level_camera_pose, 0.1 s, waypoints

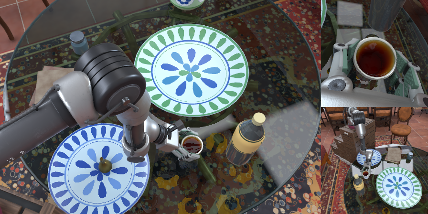R 101 1027 412, 74 67 0, 0 0 -100, 71. Camera 1104, -1 87 49, 100 1 0
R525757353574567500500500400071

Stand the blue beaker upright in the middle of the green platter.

R525755354575567498498500400063
